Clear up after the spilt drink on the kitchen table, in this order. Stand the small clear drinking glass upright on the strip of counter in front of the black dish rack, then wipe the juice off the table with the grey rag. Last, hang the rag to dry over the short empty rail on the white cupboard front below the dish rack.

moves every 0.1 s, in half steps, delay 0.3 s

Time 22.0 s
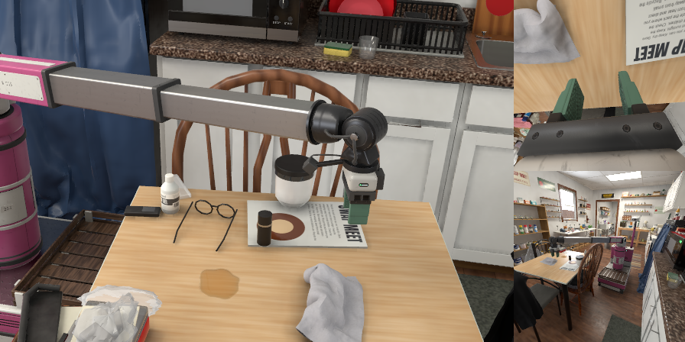C527 R558670521500600500502500600052e538621538

R472558432499506501500
R479544448
R489528469
R494512489
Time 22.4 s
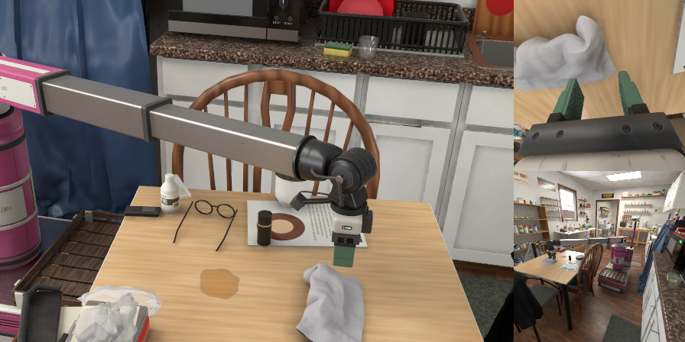C527 R550683503500600500516499599052e531633520

hold
hold
hold
hold
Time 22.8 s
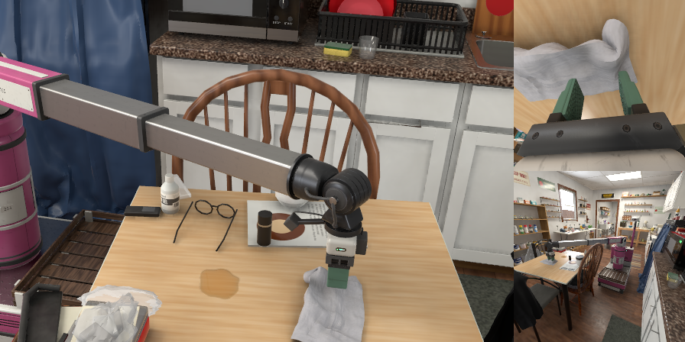C527 R548689497500600500517500599052e529640513

hold
R501496504
R503496506
hold
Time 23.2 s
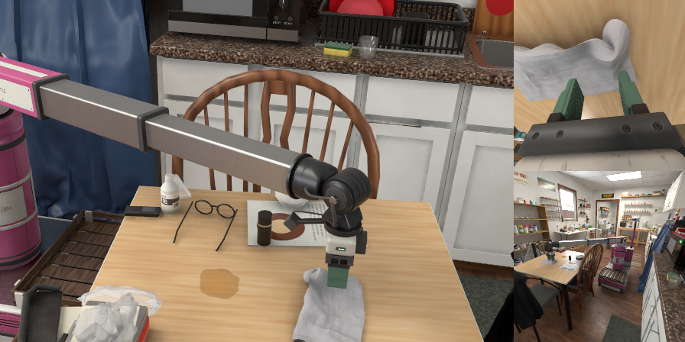C527 R548689498500600500517500599052e529639513

hold
hold
R500502500
R499506501
